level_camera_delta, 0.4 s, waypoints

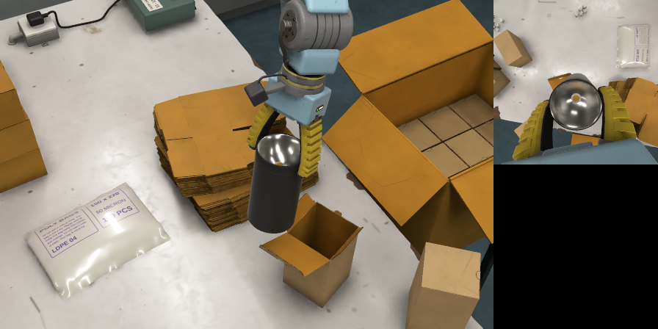R 54 769 708, -19 96 -22, -77 -1 63, 75. Base. Camera 1139, 0 74 67, 100 0 0

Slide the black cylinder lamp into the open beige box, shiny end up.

R585541516506499495481 B500500500
